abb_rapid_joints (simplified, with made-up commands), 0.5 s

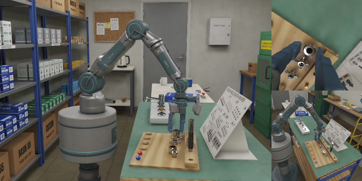R joints 14 38 108 0 34 65, 541 -129 41, 1 -1 -100, 98 20 1, 47. Torso joints 175. Base. Camera 395 -1672 528, -6 98 -17, 100 6 0
MoveAbsJ [14.0,37.5,108.2,-0.4,33.7,65.0], v10, fine, tool0;
g_MoveTo 47.3;
Set_torso [174.5];
Set_base [0.0,0.0,0.0];

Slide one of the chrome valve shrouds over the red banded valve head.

MoveAbsJ [14.3,38.1,108.9,-0.3,32.4,64.7], v20, fine, tool0;
Set_base [0.1,0.0,0.0];
